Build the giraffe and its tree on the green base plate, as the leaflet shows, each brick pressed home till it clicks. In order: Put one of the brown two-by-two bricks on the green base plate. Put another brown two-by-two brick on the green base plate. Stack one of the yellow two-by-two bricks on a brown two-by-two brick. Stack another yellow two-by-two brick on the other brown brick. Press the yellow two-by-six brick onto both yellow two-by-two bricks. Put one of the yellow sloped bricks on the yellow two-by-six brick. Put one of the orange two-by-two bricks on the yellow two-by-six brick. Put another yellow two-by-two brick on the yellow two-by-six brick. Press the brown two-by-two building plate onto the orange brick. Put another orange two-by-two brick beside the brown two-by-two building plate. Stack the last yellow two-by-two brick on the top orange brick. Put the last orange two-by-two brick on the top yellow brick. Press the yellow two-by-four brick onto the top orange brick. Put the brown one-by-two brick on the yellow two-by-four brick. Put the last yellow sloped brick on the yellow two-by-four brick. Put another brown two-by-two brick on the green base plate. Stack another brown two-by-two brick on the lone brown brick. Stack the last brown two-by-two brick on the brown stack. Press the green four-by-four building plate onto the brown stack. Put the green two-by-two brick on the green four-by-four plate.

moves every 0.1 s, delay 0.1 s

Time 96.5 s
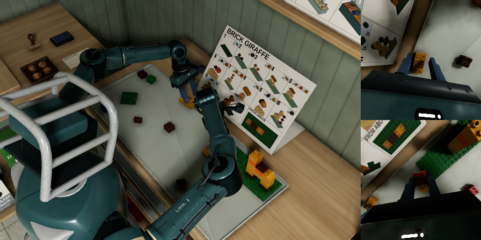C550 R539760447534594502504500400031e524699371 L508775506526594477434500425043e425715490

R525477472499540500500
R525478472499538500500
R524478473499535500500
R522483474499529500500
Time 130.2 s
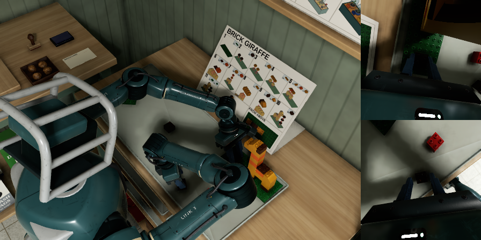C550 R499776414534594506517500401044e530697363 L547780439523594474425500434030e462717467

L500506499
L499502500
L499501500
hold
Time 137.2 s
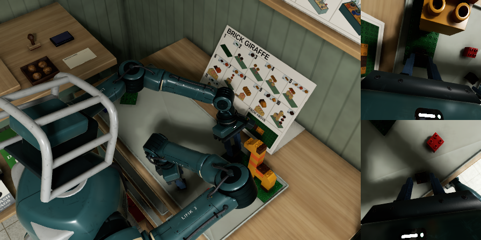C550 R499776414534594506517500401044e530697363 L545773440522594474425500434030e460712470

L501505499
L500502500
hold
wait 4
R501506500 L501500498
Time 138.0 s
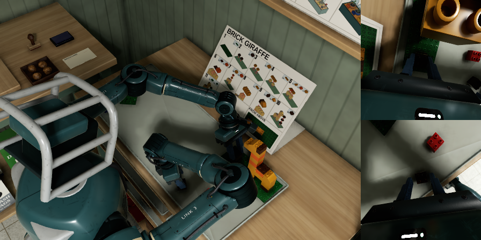C550 R499776414534594506517500401044e530697362 L546775439523594474425500434030e461714468

R502513501 L502501497
R501515501500499500500 L502502497
R500514500 L501504499
R500511500 L500508499500499500500
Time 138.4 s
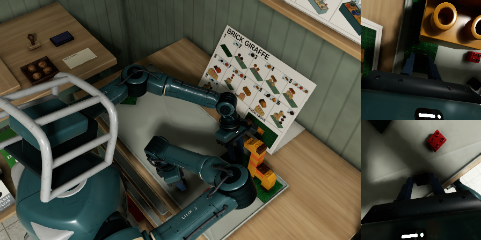C550 R500781414534594506518500402044e530700364 L547775438523594474425500434030e462714468

R500507500 L500512499
L500512499
R501501500 L500510499
L500505500
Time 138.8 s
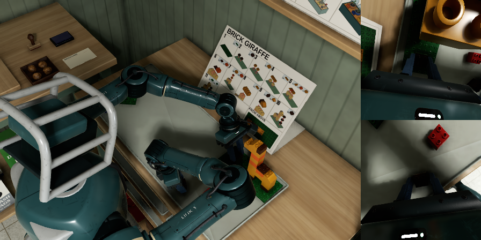C550 R499783414534594506518500402044e530701364 L547776438523594474425500434030e462714468

L499501500
L499500500
hold
hold
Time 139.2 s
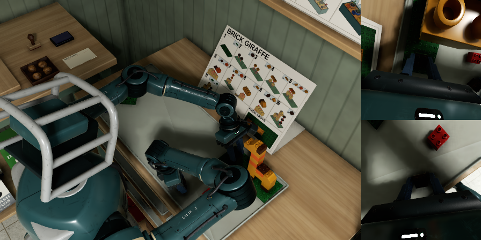C550 R500783414534594506518500402044e530701364 L547776438523594474425500433030e461714468

hold
R500500500500500500460 L500500500500501500513
R500500500500500500460
R500500500500500500462
hold
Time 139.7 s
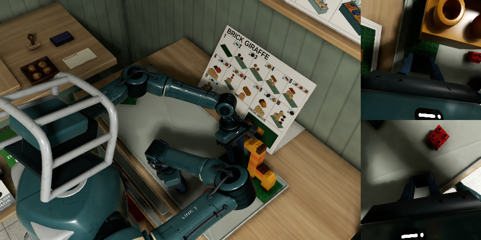C550 R500783414534594506518500402031e530701364 L547776438523594474425500434043e461715468

L500499501
L498491503
R500499500 L495482506500499500500
R501494500 L488474511500498500500e487481512
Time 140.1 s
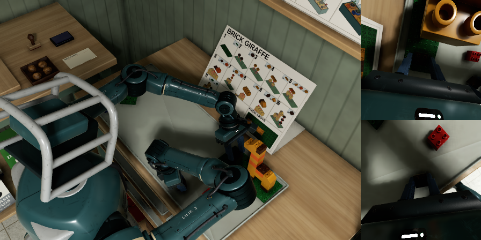C550 R500783414534594506518500402031e530701364 L546774439523594474425500434043e461714468

R502489501 L481472518500497500532
R505487503500502500500 L471479524500495500500
R509487506500504500500 L463490529500493501500
R514487509500506500500 L460498532500492501500
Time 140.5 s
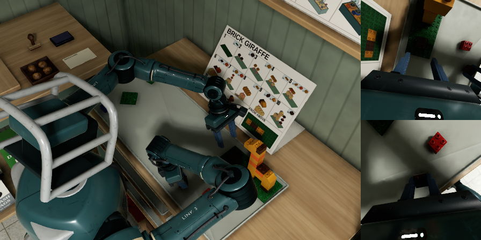C550 R501779415534594505516500401031e531699363 L536764448525594476429501429058e452707476

R518487511500508500500 L458502532500491501500e455496524
R524489513500513500500 L458504532500491500500e453497521
R527491515500518500500 L458504531499491500500e454498517
R528492516500521500500 L458505532499490501500
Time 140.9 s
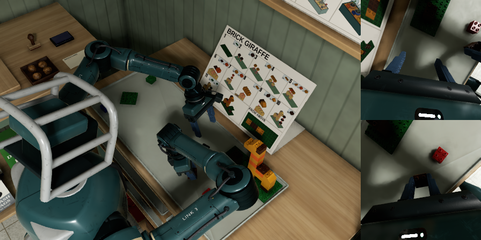C550 R512773421534594498496500400031e531697362 L515765464528594480441500419075e427705489

R528493516500521499500 L459504532500490501500
R529493516500522499500 L459505531500490500500
R529493516500523499500 L458505532500489500500
R528493516500523500500 L458504532500489501500
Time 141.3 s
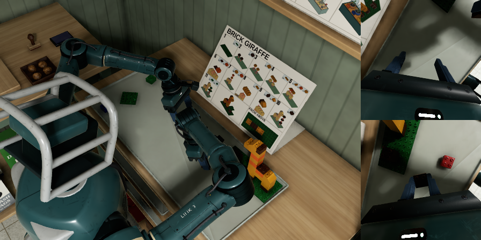C550 R523770427532594488467500406031e529699365 L499766476531594484453500412075e411706492

R527494516500522500500 L458504532500489501500e457504498
R527495515501520499500 L459504531500490501500e456504495
R526496515501518499500 L458505532500490500500e457506492
R524496514500516499500 L458505532500490500500
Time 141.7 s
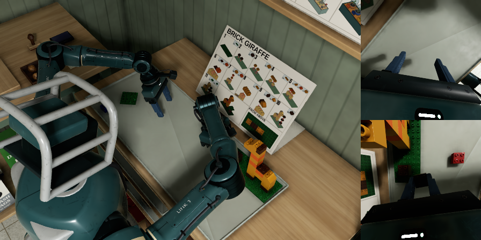C550 R535768434527594479438500421031e525702371 L481768490533594489468500405075e391709491

R522497513500513499500 L458504532500490501500
R518502508500508499500 L458504532500491501500
R514506504500504500500 L459504531500492500500
R511508502501502500500 L461504530501492500500
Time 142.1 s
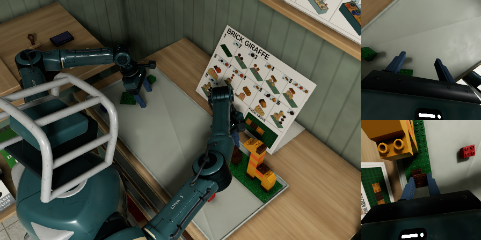C550 R544768438523594474425499433031e517709380 L460770506534594494483500401075e371714485

R508507501 L465505527501494501500
R505506500 L471507522500496501500
R502506499 L478508516500497500500
R501504499 L487508510500498500500
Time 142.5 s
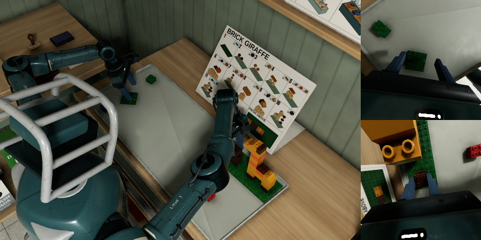C550 R546770439523594475425500434031e517710380 L448773515534594496490500401075e364716482

L495508504
hold
L500502500
hold
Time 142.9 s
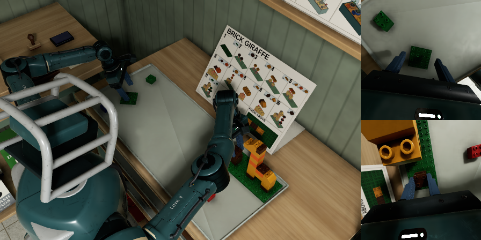C550 R546771438523594475425500434031e517711380 L446775516534594497491500400075e363716481

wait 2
R501500499499501500500 L500507500
R503500499 L500515500500499500500
R503501498500501500500 L500518500
R502501498 L500516500
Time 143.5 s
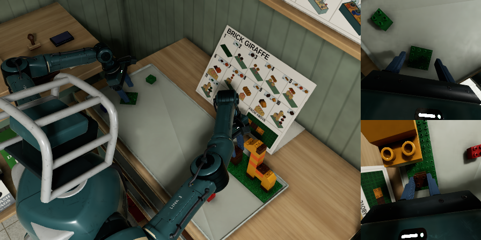C550 R547771438522594474425500434031e516711380 L446779516534594497492500400075e363717481

R501502498 L500512500
R501504499 L500508500
R501509499
R501513499
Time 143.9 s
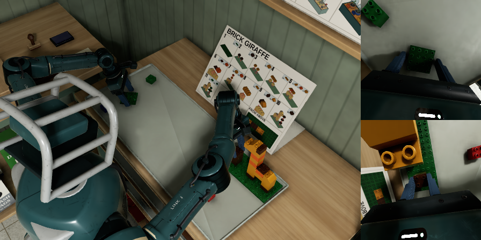C550 R547771438522594474424500435031e517711379 L446784516534594497492500400075e364717481

R501511499
R501510499 L501501500
R500506499
R500502500
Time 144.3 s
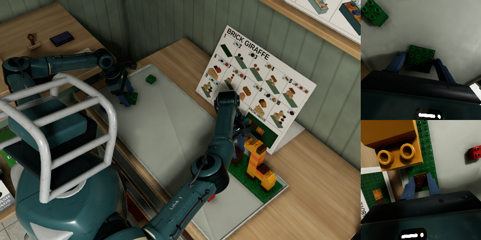C550 R547772438523594474424500435031e517711380 L446784516534594497492500400075e364717481

R500501500
hold
hold
R500501500500500500513 L500500500500500500460
L500500500500500500460
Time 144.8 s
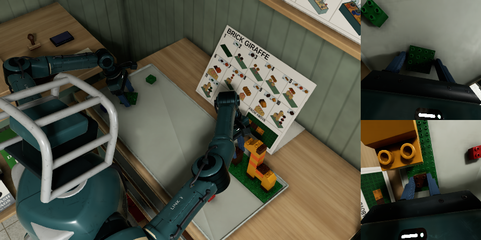C550 R547772438522594474424500435031e517711380 L446784516534594497492500400075e364717481

L500500500500500500460
L500500500500500500460
L500500500500500500490
L500500500500500500490
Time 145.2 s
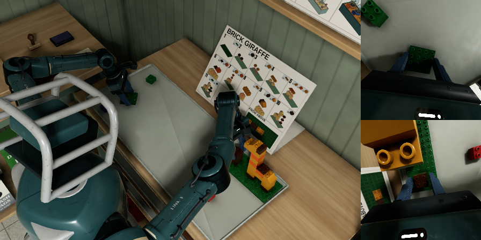C550 R547772438522594474424500435044e517711380 L446784516534594497492500400062e364717481

R499497501 L501495500500500500490
R498491502 L502487499
R496485503 L510481493500501500500
R495482502 L521480484500503500500
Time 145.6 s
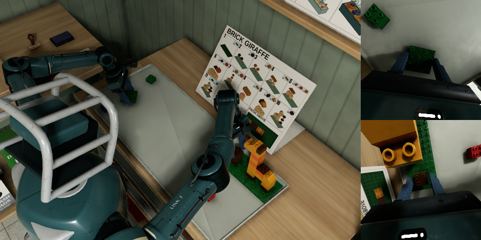C550 R547770438523594474424500435044e517711380 L447781516534594497492500400062e363717481

R494481499 L532483477500505500500
R492479496 L538488472500506500500e523492512
R490479491 L542491468500508500500e528490513
R488481484 L542492467500509500500e532491513
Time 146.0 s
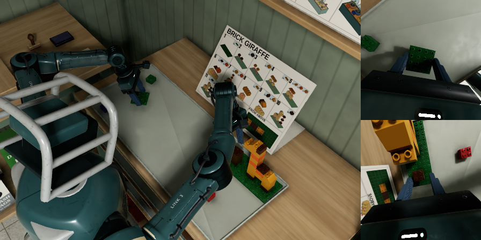C550 R544761437523594474424500435044e518705378 L461774505534594495484500401062e370714485

R488485477 L542492468500509500500e533491512
R487487473 L542491468500510499500e538490511
R487489470 L542491468499511499500
R486491469 L542492468499511500500
